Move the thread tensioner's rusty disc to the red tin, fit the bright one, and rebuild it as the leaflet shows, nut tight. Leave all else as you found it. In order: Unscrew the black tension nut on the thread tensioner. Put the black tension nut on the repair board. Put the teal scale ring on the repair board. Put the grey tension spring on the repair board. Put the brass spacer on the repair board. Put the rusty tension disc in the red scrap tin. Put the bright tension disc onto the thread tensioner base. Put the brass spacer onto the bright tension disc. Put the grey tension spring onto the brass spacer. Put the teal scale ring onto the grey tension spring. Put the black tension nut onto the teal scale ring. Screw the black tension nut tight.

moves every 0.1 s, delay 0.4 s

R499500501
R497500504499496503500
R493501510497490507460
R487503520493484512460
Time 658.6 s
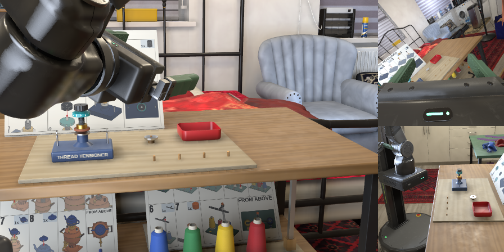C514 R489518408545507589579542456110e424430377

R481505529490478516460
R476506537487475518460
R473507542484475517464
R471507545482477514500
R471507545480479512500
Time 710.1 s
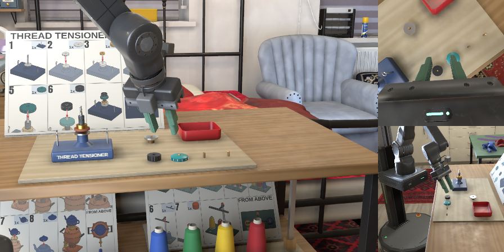C514 R486564494519587546593500463027e431440434

R456482505501493501500
R456485505500492500500
R458488504500492500500
R466492503500493500500
R474497502500493501500
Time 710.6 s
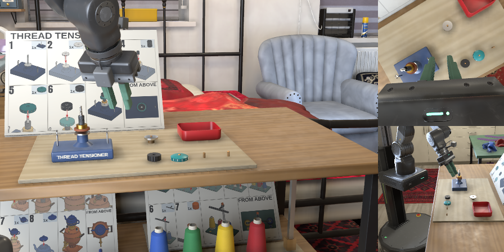C514 R462551498512587549597500477025e414432424

R484502502501494501500
R492506501501496500500
R496505500
hold
hold
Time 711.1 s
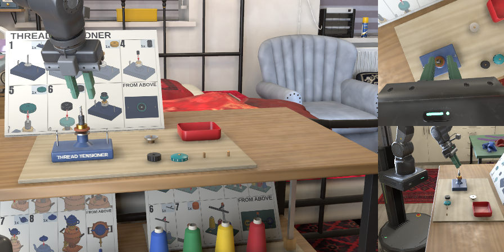C514 R443547500505587550600500490025e406429417

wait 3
R501500500
hold
hold
R500499499
hold
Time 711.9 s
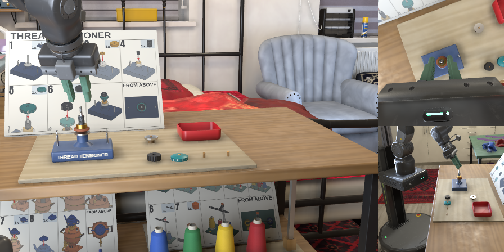C514 R442549500504586550600500492025e406429418

R500502499
R499515499
R499526500
R500525500
R500516499
R500508499
R500504499
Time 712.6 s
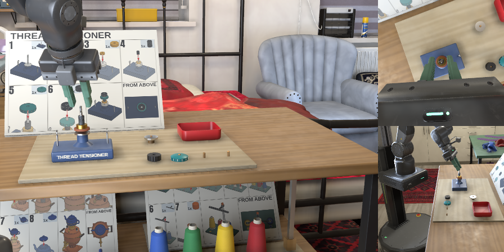C514 R442554500504586550600500492025e407430420

hold
R500500499
R500500500500500500475
hold
hold
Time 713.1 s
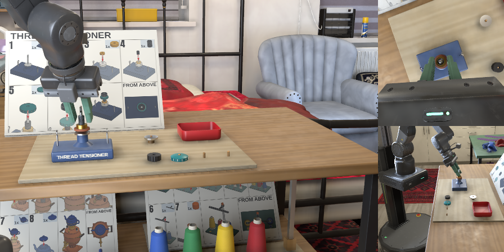C514 R442560500504586550600500492025e409433428

R499499499
hold
hold
hold
hold
R500488499
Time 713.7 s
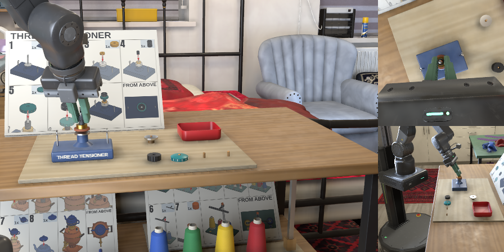C514 R442561500504586550600500492012e409433428

R500476499
R500472499
R501473499
R505478499500501500500
R510484499500503500500
R520490499500505500500
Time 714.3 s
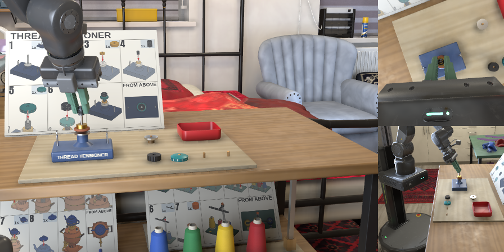C514 R442554500504586550600500492012e408431423

R530495498500507500500
R538501497500507500500
R544506497500507500500
R546510497500507500500
R546513497500508500500
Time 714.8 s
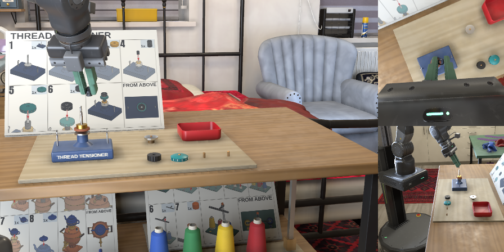C514 R449545500507586550599500487012e406429416

R546517496500508499500
R546519496500507499500
R545521497500507499500
R545522496500507500500
R544522496500507500500
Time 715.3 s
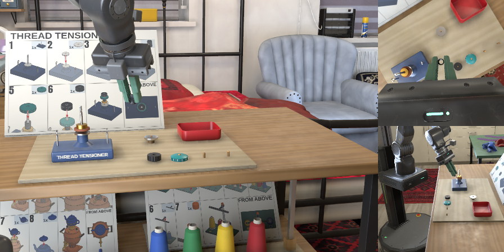C514 R473550498513587548596501473012e417432423

R542522496500508499500
R535522496500508499500
R527521497500507499500
R516519498500505499500
R507516499500503500500
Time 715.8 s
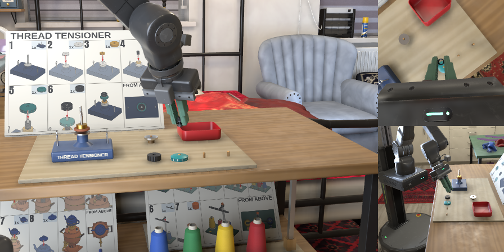C514 R499562496519587546592501460012e434441433

R502508499500502500500
hold
hold
hold
R499500500
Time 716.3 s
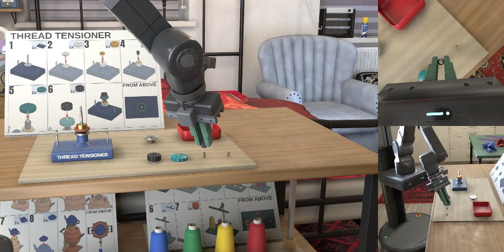C514 R509573495524587544588500452012e444449439

hold
R499501499
R499504499
R499507499
R499507500
R499507500
